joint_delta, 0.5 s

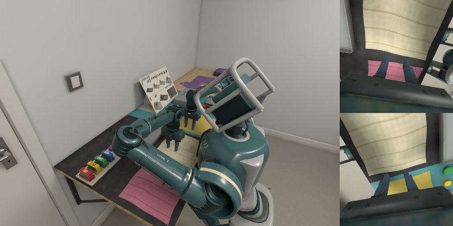R joints 141 68 -125 137 111 -86 -22, 297 -250 102, 1 0 -100, 100 -8 1, 38. L joints 114 9 -96 110 112 -81 4, 310 -37 97, -1 0 -100, -100 7 1, 38. Torso joints 250. Base. Camera 21 581 716, 38 -77 -51, -89 -46 2

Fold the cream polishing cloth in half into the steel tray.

R401532516527409521509500 L467482463510452538522500 B500500500
